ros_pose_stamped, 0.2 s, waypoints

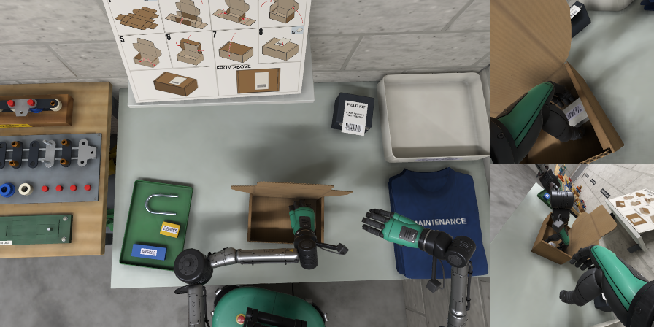R 562 -167 167, 16 20 -97, 9 97 21, 60, tips 15 9 124, 21 84 125, 4 85 125, -13 85 122, -28 87 109. L 553 27 18, 0 0 -100, -99 -16 0, 59, tips 16 -8 125, 21 -82 126, 4 -82 126, -13 -82 122, -27 -81 109. Base. Camera 458 203 1211, 20 5 -98, 22 -98 0
right_pose: {position: {x: 0.5621, y: -0.1673, z: 0.1674}, orientation: {x: 0.051, y: 0.990, z: 0.104, w: 0.075}}
right_gripper: {position: 0.0601}
right_thumb: {thumb_x: 0.0150, thumb_y: 0.0091, thumb_z: 0.1242}
right_index: {index_x: 0.0208, index_y: 0.0837, index_z: 0.1250}
right_middle: {middle_x: 0.0039, middle_y: 0.0847, middle_z: 0.1248}
right_ring: {ring_x: -0.0125, ring_y: 0.0845, ring_z: 0.1219}
right_little: {little_x: -0.0277, little_y: 0.0866, little_z: 0.1094}
left_pose: {position: {x: 0.5526, y: 0.0270, z: 0.0184}, orientation: {x: 0.763, y: -0.647, z: 0.000, w: 0.001}}
left_gripper: {position: 0.0587}
left_thumb: {thumb_x: 0.0155, thumb_y: -0.0085, thumb_z: 0.1248}
left_index: {index_x: 0.0210, index_y: -0.0820, index_z: 0.1260}
left_middle: {middle_x: 0.0040, middle_y: -0.0823, middle_z: 0.1256}
left_ring: {ring_x: -0.0127, ring_y: -0.0824, ring_z: 0.1216}
left_little: {little_x: -0.0274, little_y: -0.0814, little_z: 0.1094}
base: {forward: 0.0000, left: 0.0000, turn_left: 0.000}

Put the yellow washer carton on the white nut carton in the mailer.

right_pose: {position: {x: 0.5620, y: -0.1672, z: 0.1676}, orientation: {x: 0.051, y: 0.990, z: 0.104, w: 0.075}}
right_gripper: {position: 0.0603}
right_thumb: {thumb_x: 0.0150, thumb_y: 0.0090, thumb_z: 0.1242}
right_index: {index_x: 0.0207, index_y: 0.0839, index_z: 0.1250}
right_middle: {middle_x: 0.0038, middle_y: 0.0848, middle_z: 0.1248}
right_ring: {ring_x: -0.0125, ring_y: 0.0842, ring_z: 0.1219}
left_pose: {position: {x: 0.5526, y: 0.0270, z: 0.0185}, orientation: {x: 0.763, y: -0.647, z: 0.000, w: 0.001}}
left_gripper: {position: 0.0568}
left_thumb: {thumb_x: 0.0146, thumb_y: -0.0107, thumb_z: 0.1248}
left_index: {index_x: 0.0210, index_y: -0.0822, index_z: 0.1260}
left_middle: {middle_x: 0.0041, middle_y: -0.0828, middle_z: 0.1255}
left_ring: {ring_x: -0.0127, ring_y: -0.0830, ring_z: 0.1216}
left_little: {little_x: -0.0280, little_y: -0.0853, little_z: 0.1095}
base: {forward: 0.0001, left: 0.0001, turn_left: 0.000}
